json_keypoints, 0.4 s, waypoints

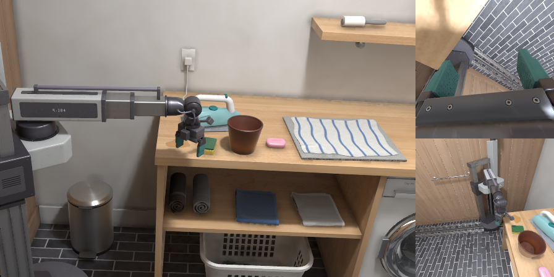R 568 -263 75, 0 0 -100, 34 -94 0, 94. Base. Camera -384 -1701 1077, 51 71 -48, 83 -55 7
{"arm": {"points": [568.2, -262.7, 194.5, 548.6, -209.2, 74.5, 587.8, -316.3, 74.5]}, "base": [0.0, 0.0, 0.000]}

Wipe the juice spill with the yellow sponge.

{"arm": {"points": [568.3, -262.7, 185.2, 548.7, -209.2, 65.2, 587.9, -316.3, 65.2]}}
